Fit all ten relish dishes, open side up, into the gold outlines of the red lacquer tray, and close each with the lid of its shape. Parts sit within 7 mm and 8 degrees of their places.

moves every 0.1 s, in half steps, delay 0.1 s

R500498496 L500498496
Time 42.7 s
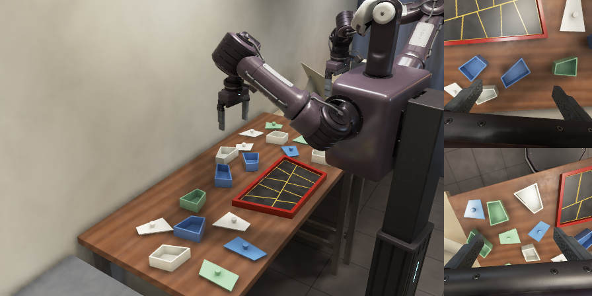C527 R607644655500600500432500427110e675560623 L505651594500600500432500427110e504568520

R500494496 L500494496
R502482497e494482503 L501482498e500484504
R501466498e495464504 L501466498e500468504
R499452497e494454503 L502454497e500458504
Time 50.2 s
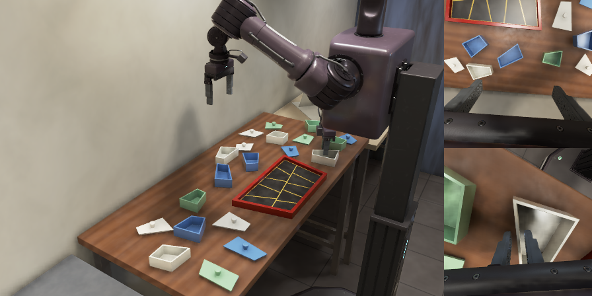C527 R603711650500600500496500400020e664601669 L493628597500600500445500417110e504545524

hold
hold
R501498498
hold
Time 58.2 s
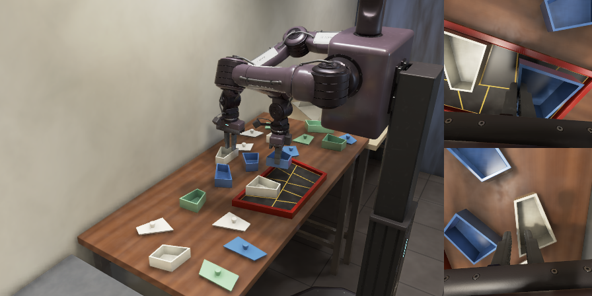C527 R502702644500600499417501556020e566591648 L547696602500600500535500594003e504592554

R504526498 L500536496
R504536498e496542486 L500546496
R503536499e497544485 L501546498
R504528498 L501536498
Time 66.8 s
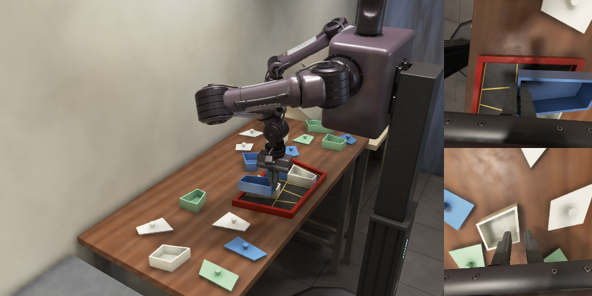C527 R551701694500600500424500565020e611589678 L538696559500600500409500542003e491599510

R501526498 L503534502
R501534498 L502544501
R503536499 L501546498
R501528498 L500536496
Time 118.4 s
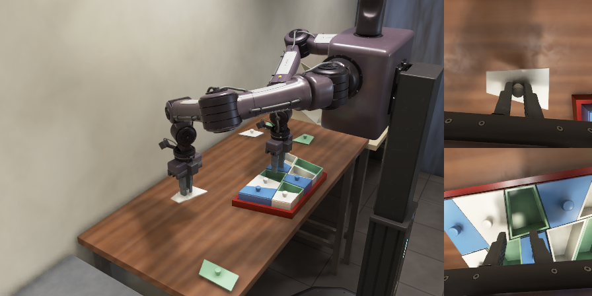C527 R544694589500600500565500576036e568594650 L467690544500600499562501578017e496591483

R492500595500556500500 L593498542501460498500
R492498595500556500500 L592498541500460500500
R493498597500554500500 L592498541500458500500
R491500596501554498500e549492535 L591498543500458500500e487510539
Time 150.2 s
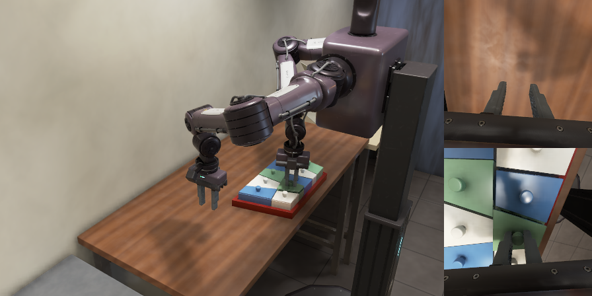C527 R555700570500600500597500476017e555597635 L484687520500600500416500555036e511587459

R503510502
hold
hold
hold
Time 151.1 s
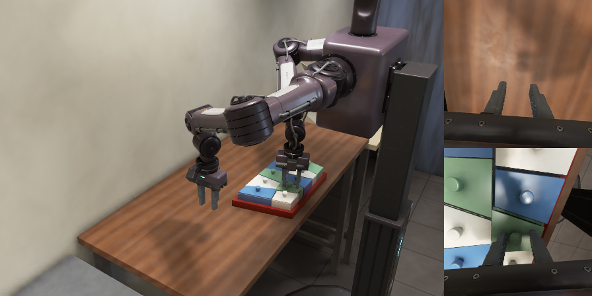C527 R555700569500600500597500477036e555597635 L484687520500600500416500555036e511587459

R455430534e510444531
R451414537e514430531
R460404530e516412525
R479436516e509434508
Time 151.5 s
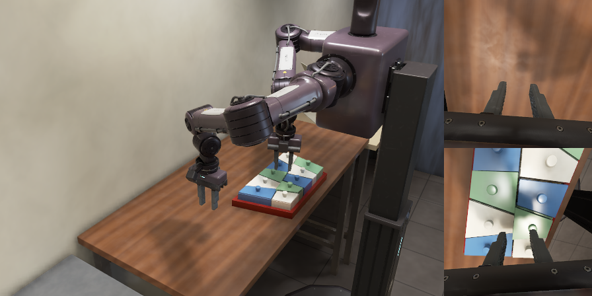C527 R545680576500600500597500476036e558580643 L484687520500600500416500555036e511588459

Re502474497
hold
R503500499
hold
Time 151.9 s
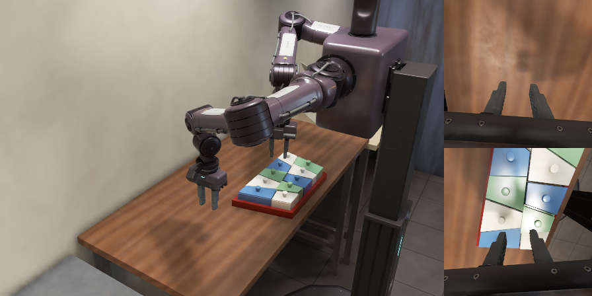C527 R544675577500600500597500477036e559576643 L484687520500600500416500555036e511588458

hold
R503500502 L503498502
R503500502 L503498502
R503500502 L503498502
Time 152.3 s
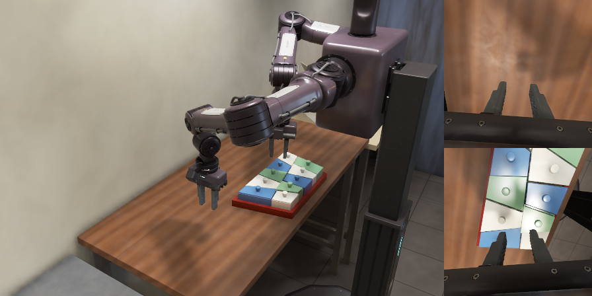C527 R543675577500600500597500476036e559576643 L484686520500600500416500555036e511588459

hold
hold
R515514495496490502500
R529530486493478505500
R544544479489466507500
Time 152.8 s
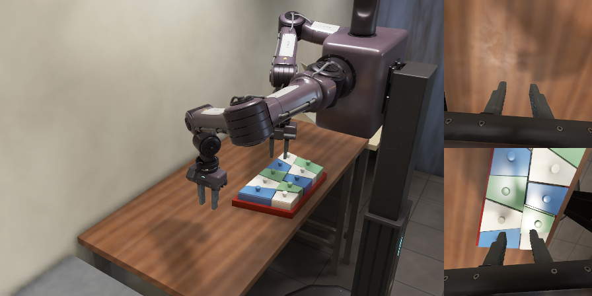C527 R545678577499600498598501482036e559578644 L484686520500600500416500555036e511588459

R552552477485460510500
R543542481487466506500
R528526488491478504500
R513512494
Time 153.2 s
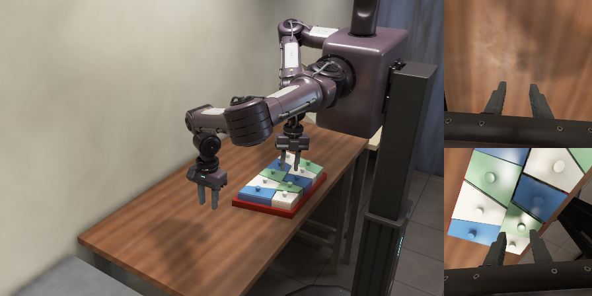C527 R554687572496599488600505508036e560585646 L484686521500600500416500555036e511588459

hold
hold
hold
R503502499503500499500
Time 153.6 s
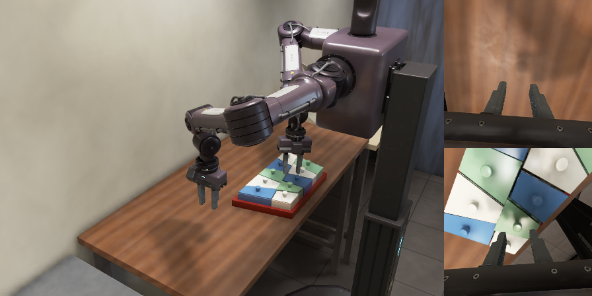C527 R555688572495599487599506510036e560585646 L484687520500600500416500555036e511588459

R504508498
R503518495503500499500
R501528494503500499500
R501538494
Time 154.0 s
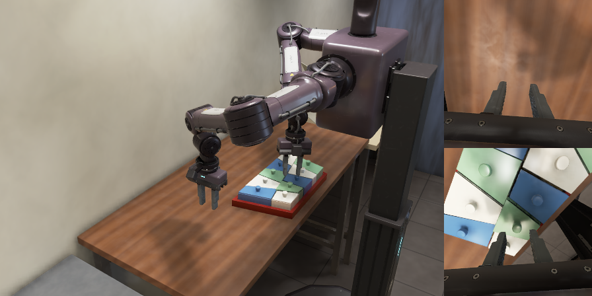C527 R555690571496599489599505510036e559587644 L484686521500600500416500555036e511588459

R500542496e493520484
R501536498e495518488
R503524499500500500474
R504510500
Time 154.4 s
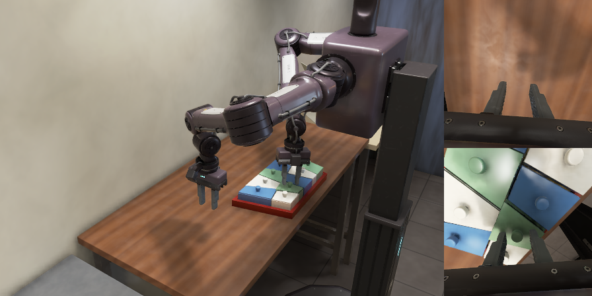C527 R554699570496599489599505510036e557592641 L484686521500600500416500555036e511587459

R503502499
hold
hold
hold
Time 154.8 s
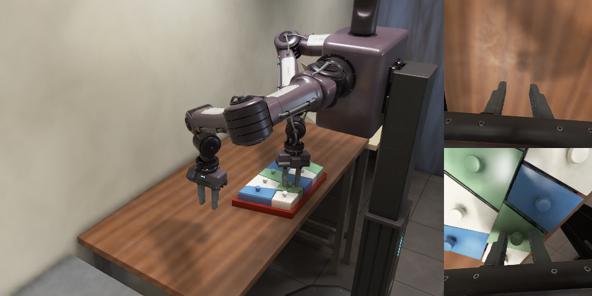C527 R555701570497599489599504510019e557593640 L484686521500600500416500555036e511587459

hold
hold
R502494501
R502474501500500500504
R503452502
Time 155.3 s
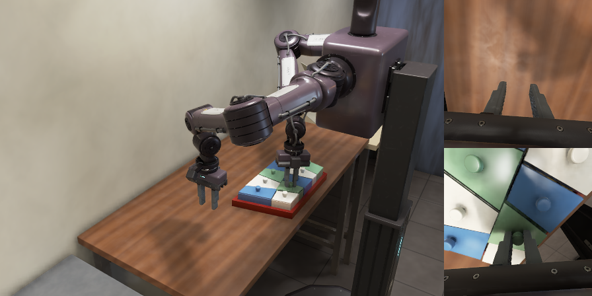C527 R554700570497599489599504510017e557593641 L484686521500600500416500555036e511587459

R506450501507498500500
R508462502514498496500
R506484501515500495500
R503504502512500495500
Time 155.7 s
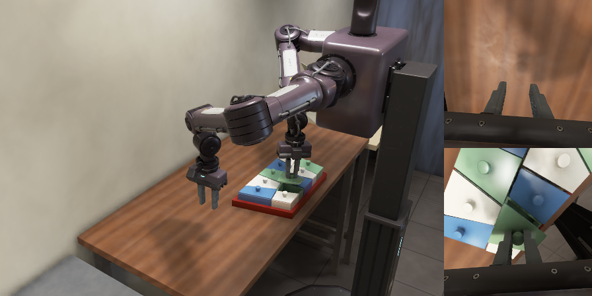C527 R555691570498600494599503511017e556587639 L484686521500600500416500555036e511587459

R504508500
R503504502502500501500
R503500502
hold
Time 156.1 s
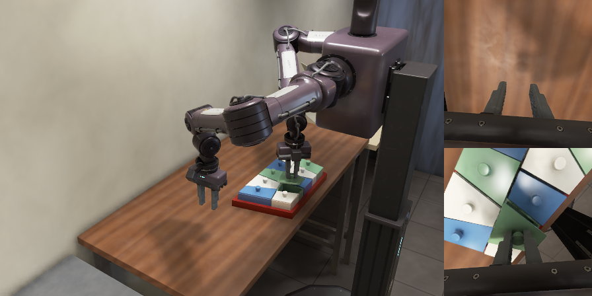C527 R555692570500600500599500511017e554587635 L484687520500600500416500555036e511587459

R503500499
R501514498 L503498499
R501528498
R503534499e497518489
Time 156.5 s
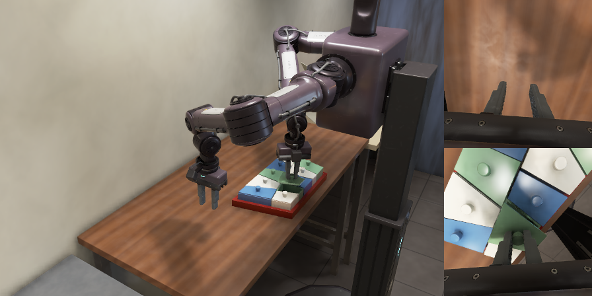C527 R555693570500600500599500511017e554588634 L484686521500600500416500555036e511587459

R503536499e497518489
R502530501e500522496
R503520502500500500519e502522504
Re503516506
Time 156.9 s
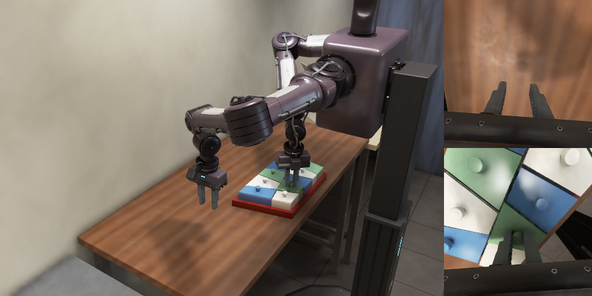C527 R555701570500600500599500511017e554593633 L484686521500600500416500555036e511587459

hold
R503502499
hold
hold
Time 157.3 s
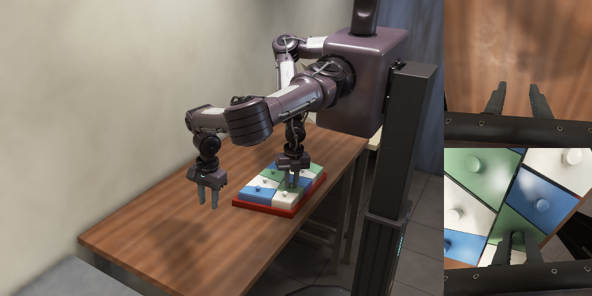C527 R555702570500600500599500511027e554595633 L484686521500600500416500555036e511587459

R503494502
R503468502
R498444503
R476436518
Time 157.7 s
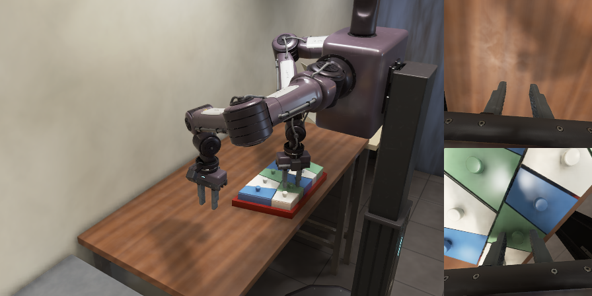C527 R555699570500600500599500511036e554593634 L484686521500600500416500555036e511588459

R455432534
R450416536e519436536
R458406529e520432530
R478438518
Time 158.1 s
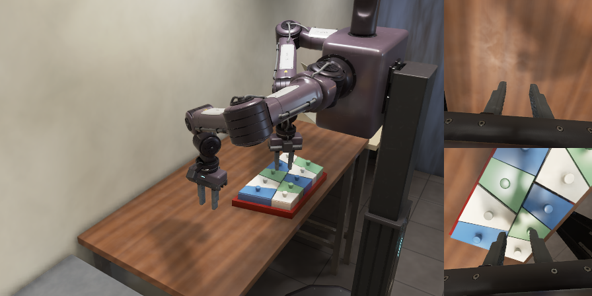C527 R547683576500600500599500511036e557582641 L484686521500600500416500555036e511588459

R497480505
hold
hold
hold
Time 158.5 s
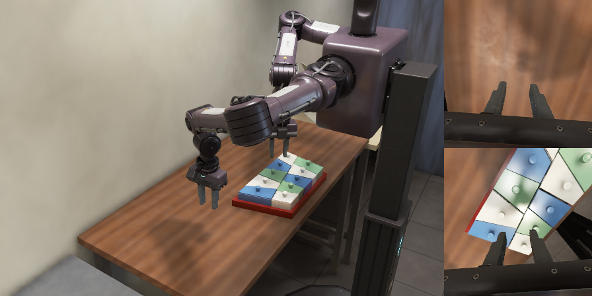C527 R543675578500600500599500511036e559576643 L484686520500600500416500555036e511587459

hold
hold
hold
hold
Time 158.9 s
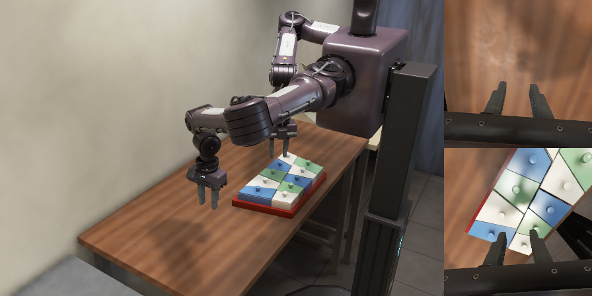C527 R543675578500600500599500511036e559576643 L484686521500600500416500555036e511587459

hold
hold
hold
hold
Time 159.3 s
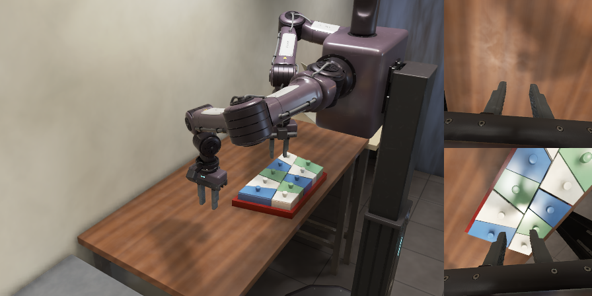C527 R543675578500600500599500511036e559576643 L484686521500600500416500555036e511587459

hold
hold
hold
hold
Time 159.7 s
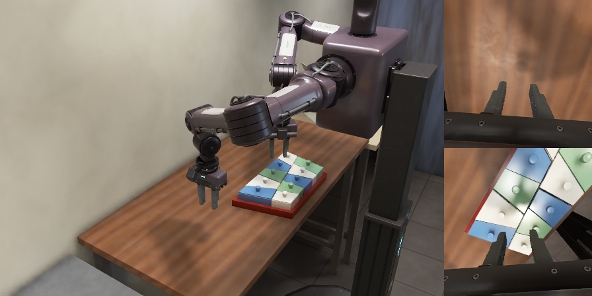C527 R543675578500600500599500511036e559576643 L484686521500600500416500555036e511587459

done
